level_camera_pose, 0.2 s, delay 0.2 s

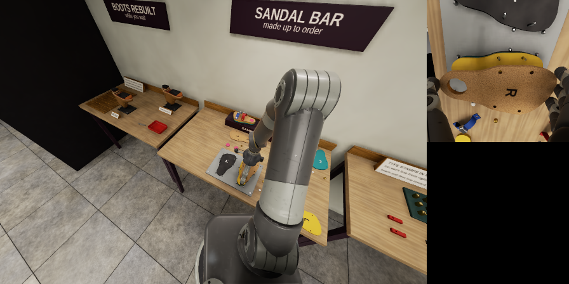R 217 795 463, 0 100 1, 43 -1 90, 152, tips 0 -110 164, 30 103 170, 0 108 166, -30 102 169. Base. Camera 1701, 0 76 65, 100 0 0
R554699366500600501543499590152t500500500i500500500m500500500r500500500 B500500500

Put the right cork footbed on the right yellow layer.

R551702367502600500543500591152t500505503i500499500m500492504
